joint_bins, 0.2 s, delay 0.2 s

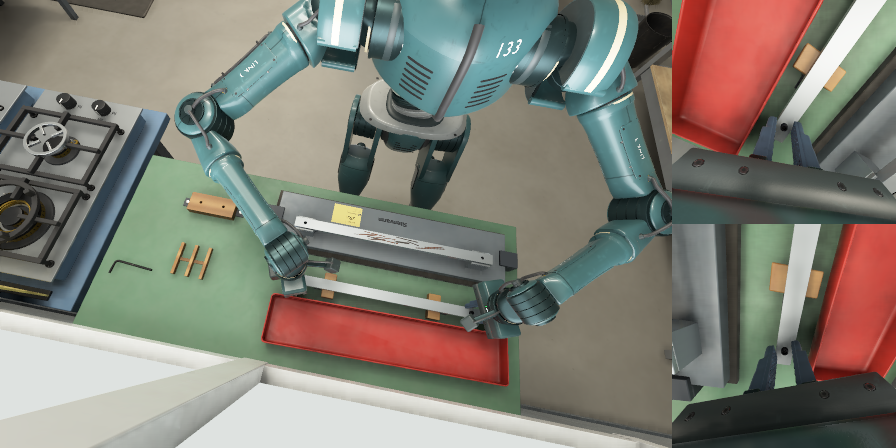R joints 62 46 -74 95 -110 86 -64, 472 -233 43, 0 0 -100, 93 37 0, 22. L joints 61 40 -73 93 -112 88 -22, 478 196 43, 1 -1 -100, -95 -30 0, 22. Torso joints 426. Base. Camera 599 -155 770, -36 -1 -93, -17 98 6

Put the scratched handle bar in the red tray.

131 136 136 140 141 133 136 101 131 137 135 144 138 131 128 97 128 128 128 128
